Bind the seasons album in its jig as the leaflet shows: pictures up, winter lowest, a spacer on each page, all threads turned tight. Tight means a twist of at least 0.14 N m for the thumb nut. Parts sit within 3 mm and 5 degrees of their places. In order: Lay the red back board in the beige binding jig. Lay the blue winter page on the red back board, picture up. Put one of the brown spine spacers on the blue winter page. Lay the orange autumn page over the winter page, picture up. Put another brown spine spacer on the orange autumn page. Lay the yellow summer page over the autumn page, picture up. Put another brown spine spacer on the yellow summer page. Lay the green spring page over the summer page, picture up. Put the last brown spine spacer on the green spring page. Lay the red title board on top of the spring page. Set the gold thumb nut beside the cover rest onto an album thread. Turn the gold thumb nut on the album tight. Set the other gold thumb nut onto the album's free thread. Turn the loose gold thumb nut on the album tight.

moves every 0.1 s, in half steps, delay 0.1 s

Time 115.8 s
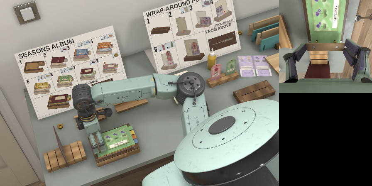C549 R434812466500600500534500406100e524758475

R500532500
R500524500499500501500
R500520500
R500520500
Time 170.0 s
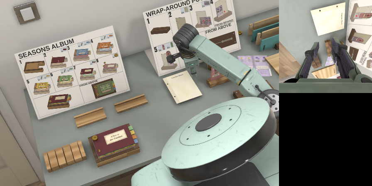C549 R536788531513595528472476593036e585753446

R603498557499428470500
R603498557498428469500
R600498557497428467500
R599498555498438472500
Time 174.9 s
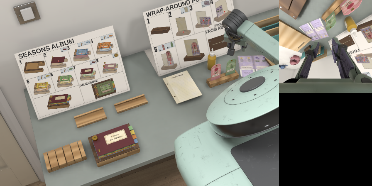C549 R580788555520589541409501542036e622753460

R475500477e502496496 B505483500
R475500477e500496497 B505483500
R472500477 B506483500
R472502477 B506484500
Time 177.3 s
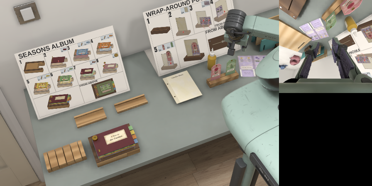C549 R580788555520589541409501542036e650744493

R478500480e493500513 B505486500
R478500480 B505486500
R478500480 B505485500
R478502482 B505486500
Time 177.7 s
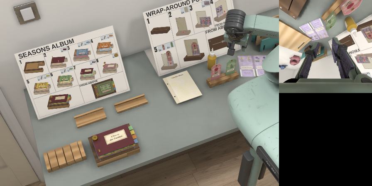C549 R580788555520589541410501543036e653743500

R478500482 B505486500
R479500481 B505487500
R479500481 B504487500
R481500482 B504488500
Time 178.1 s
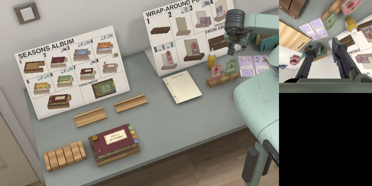C549 R580788555520589541410501543036e655742506

R481500482 B504488500
R483500485 B504489500
R483500485 B504489499
R483500485 B504490499
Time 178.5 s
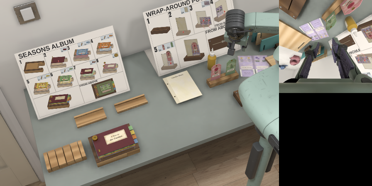C549 R580788555520589541410501543036e656740511

R483500485 B503490500
R485500487 B503491500
R485500487 B503491500
R488500490 B503491500
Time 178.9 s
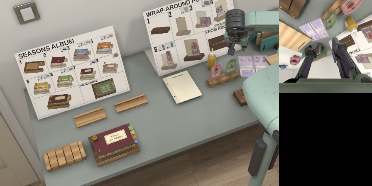C549 R580788555520589541410501543036e657738515

R488500490 B503492500
R489500488 B502493500
R489500491 B502494500
R489500491 B502494500
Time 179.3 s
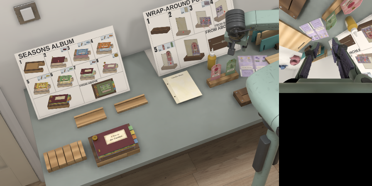C549 R580788555520589541410501543036e658737518

R490500493 B502494500
R493500493 B502494500
R493500493 B502495500
R495500494 B501496500
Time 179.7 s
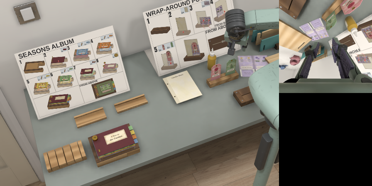C549 R580788555520589541410501543036e658736521

R494500497 B501497500
R496500496 B501497500
R497500497
B501499500
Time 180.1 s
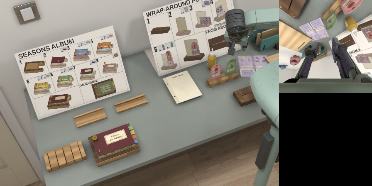C549 R580788555520589541410501543036e658736522

R497498497
hold
hold
R500500500
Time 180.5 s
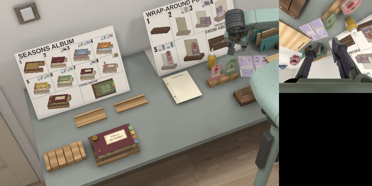C549 R580788555520589541410501543036e658736523

hold
hold
R509502516497494500496
R520506533493488501500
R534512556486482502500
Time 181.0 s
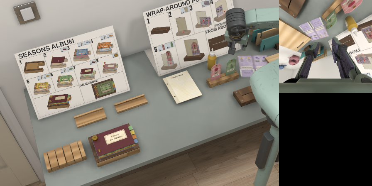C549 R582788558518590539408501539033e660738522

R544514573481476504500
R548516584481470504500
R550516585481470504500
R548516584481470504500
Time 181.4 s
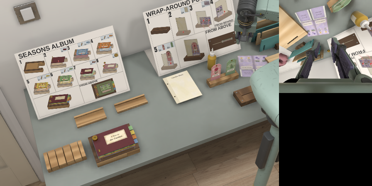C549 R592791575509595529402503520032e667750521

R550514585481470504500
R550516585481470504500
R550516585483472502500
R546516583483472502500
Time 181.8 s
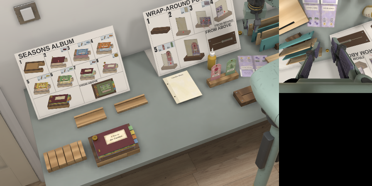C549 R602795593501599515400501498032e667757524

R539516582483474502500
R519520578487478501500
R496522572493484501500
R482524569494488500500
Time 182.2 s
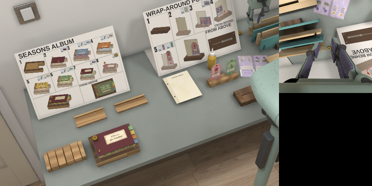C549 R607799609497600504402498482032e657760534

R477526569496492498500
R473526567497492500500
R474524563497492500500
R479518550497494500500
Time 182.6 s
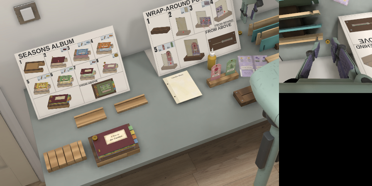C549 R603805623496600499403496476032e642762543

R483512535500496500500
R490506518
R496500507
hold
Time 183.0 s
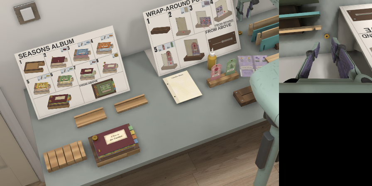C549 R601807628496600499403496474032e636762546

hold
hold
hold
R499512499
R499526499
